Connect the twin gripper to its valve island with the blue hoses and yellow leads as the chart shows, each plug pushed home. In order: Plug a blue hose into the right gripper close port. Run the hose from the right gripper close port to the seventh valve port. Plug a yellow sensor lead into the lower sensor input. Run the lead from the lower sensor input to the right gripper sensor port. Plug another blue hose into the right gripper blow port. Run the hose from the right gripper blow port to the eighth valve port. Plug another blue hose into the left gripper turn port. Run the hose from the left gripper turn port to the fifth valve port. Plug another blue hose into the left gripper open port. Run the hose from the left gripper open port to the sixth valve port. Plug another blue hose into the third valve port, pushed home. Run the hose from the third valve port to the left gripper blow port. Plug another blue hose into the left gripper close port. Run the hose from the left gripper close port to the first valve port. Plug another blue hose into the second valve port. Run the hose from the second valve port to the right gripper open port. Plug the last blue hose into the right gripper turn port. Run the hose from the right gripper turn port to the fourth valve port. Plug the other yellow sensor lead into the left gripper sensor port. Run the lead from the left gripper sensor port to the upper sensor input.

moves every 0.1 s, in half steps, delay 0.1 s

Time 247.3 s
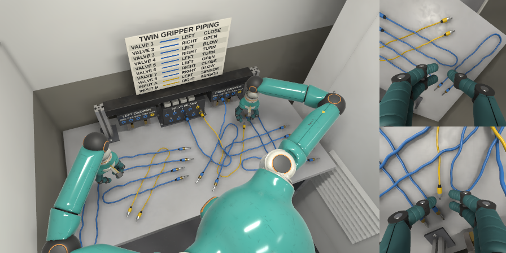C555 R573770447500600500401500515024t500479645i512520646m488520646e636696410 L433736354500600500431500428015t500517646i512484646m488485647e421694283

R506548501501506502500
R503524500
R500508500
hold
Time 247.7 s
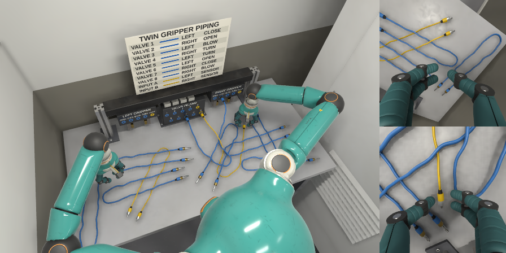C555 R573776447500600500402500517026t500478646i512521646m488521646e636695411 L433736354500600500431500428015t500517646i512484646m488485647e421694283

hold
R500500500t500503500i500497500m500497500
R503504500500498500500t500507498i500496499m500496499
R506508501499496498500t500503500i500498500m500498500
R507510500t500507498i500495499m500495499
R506510498502496499500t500514494i500489496m500489496
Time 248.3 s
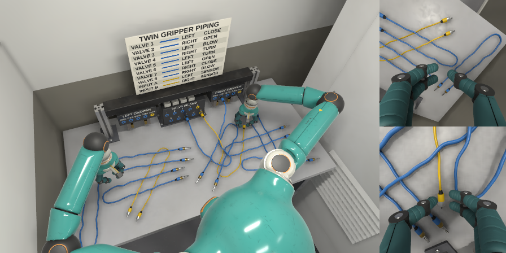C555 R574777447500600500401500516019t500482645i512519646m488519646e635695411 L433736354500600500431500428015t500517646i512484646m488485647e421694283

R504510499t500498501i500500501m500500501
R503510500
R500510500
R500510500
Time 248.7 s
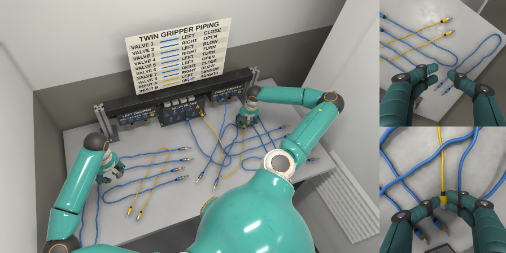C555 R575779447500600500401500514013t500485644i512515646m488515646e635695411 L433736354500600500431500428015t500517646i512484646m488485647e421694283

R500512500
R500512500
R500510500
R500510500
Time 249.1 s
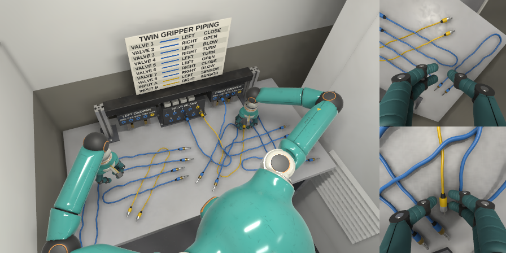C555 R575782447501600500401500514019t500481646i512517647m488517647e635695412 L433736354500600500431500428015t500517646i512484646m488485647e421694283

R500500500
Ri500501500m500501500
hold
hold
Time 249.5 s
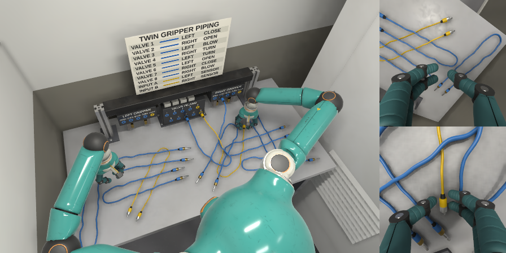C555 R575782447500600500401500514019t500481646i512517647m488517647e635695412 L433736354500600500431500428015t500517646i512484646m488485647e421694283

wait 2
R501504502498500501500
R501508502t500505500i500496500m500496500
Ri500495500
Rt500505500m500496500
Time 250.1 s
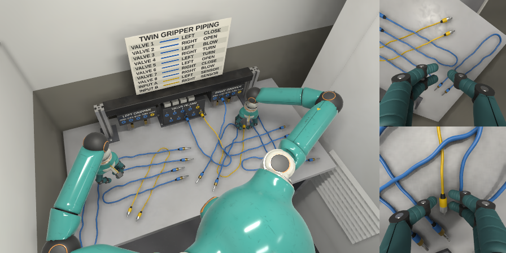C555 R575782447500600500401500514017t500482646i512516647m488516646e635695412 L433736354500600500431500428015t500517646i512484646m488485647e421694283

Rt500506500i500495500m500495500
Ri500495500
Rt500506500i500495500m500495500
Rt500500499i500498500m500501500
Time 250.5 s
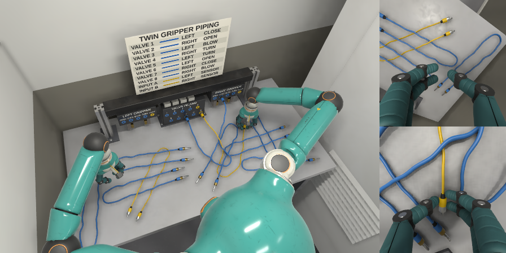C555 R575782447501600500401501514010t500485646i512512647m488513647e635695412 L433736354500600500431500428015t500517646i512484646m488485647e421694283

Rt500506497i500497498m500496498
Rt500511495i500493497m500493497
Rt500515494i500491496m500490496
hold
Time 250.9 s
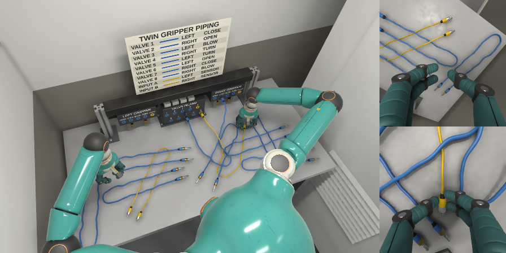C555 R575782447500600500401500514007t500486645i512510646m488512646e634695412 L433736354500600500431500428015t500517646i512484646m488485647e421694283

Rt500514494i500491496
R500506500t500516493i500489495m500488495
R500504500
hold
R500502500
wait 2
R500484500t500518491i500487494m500486494
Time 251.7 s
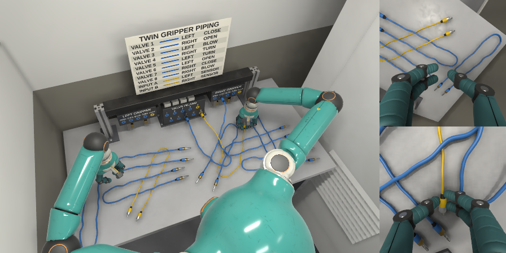C555 R575782447500600500401500514006t500487645i512510646m488512646e635695412 L433736354500600500431500428015t500517646i512484646m488485647e421694283

R500462503500498500500t500522489i500484493m500483493
R497440517500484500500i500484492
R496428532500470500500
R495426545498456501500m500483492
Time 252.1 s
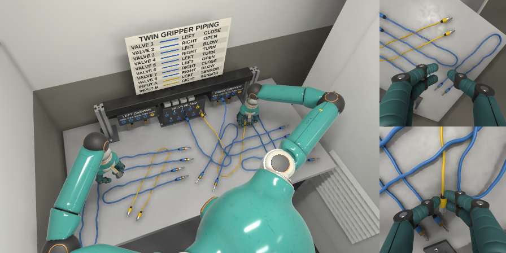C555 R575775449500600500400500509005t500488645i512510646m488512646e636695411 L433736354500600500431500428015t500517646i512484646m488485647e421694283

R495430555498446501500
R493436556500450500500
R493444552500460500500
R494458543500476500500
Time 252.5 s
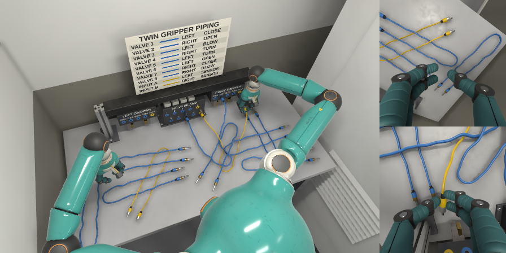C555 R574759460500600499403500475005t500488645i512510646m488512646e633694413 L433736354500600500431500428015t500517646i512484646m488485647e421694283

R494474533500490500500
R497490520
R500498507
hold
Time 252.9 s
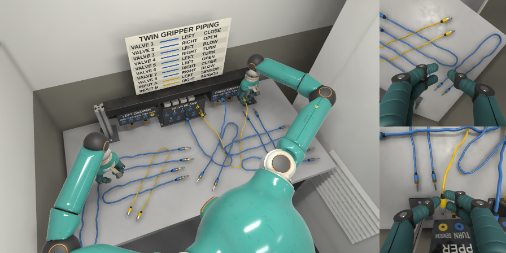C555 R572753467500600499407499464005t500488645i512510646m488512646e628693417 L433736354500600500431500428015t500517646i512484646m488485647e421694283

hold
R497498510499500498500
R492494520498498497500
R491494526495496496500
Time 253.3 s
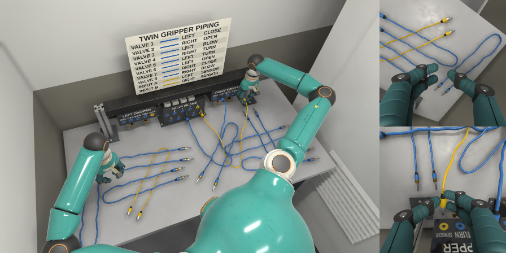C555 R572753468500600499407500464005t500488645i512510646m488512646e628693417 L433736354500600500431500428015t500517646i512484646m488485647e421694283

R491494526
R493498517497498500500
R495502511
R497506510
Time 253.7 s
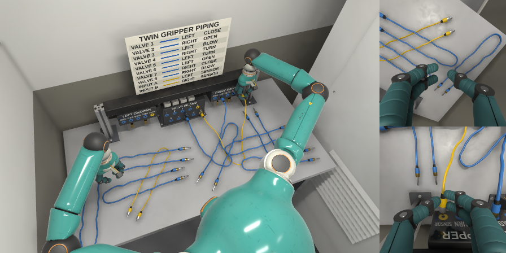C555 R571752473502600496407500462005t500488645i512510646m488512646e622692421 L433736354500600500431500428015t500517646i512484646m488485647e421694283

R497506510
R497504507
R499500506
R499500506
